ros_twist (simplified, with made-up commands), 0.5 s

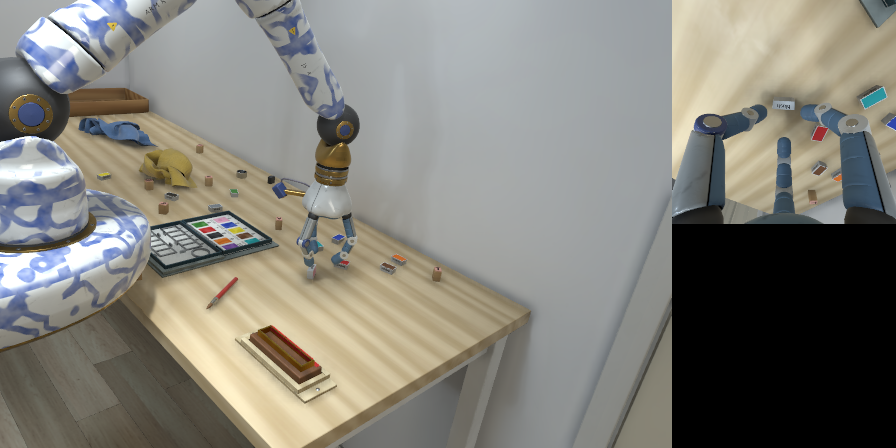R 521 -91 49, -1 0 -100, 98 19 -1, 44, tips 0 -30 146, 26 15 147, -26 15 146. Base. Camera -121 -761 517, 65 65 -40, 74 -67 12

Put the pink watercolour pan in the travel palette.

twist: {linear: {x: 0.000, y: -0.001, z: -0.048}, angular: {x: 0.00, y: 0.00, z: -0.10}}
gripper: {position: 0.040}
thumb: {thumb_x: 0.000, thumb_y: 0.007, thumb_z: 0.000}
index: {index_x: -0.005, index_y: -0.003, index_z: 0.000}
middle: {middle_x: 0.003, middle_y: -0.003, middle_z: 0.000}
cmd_vel: {linear: {x: 0.000, y: 0.000}, angular: {z: 0.000}}
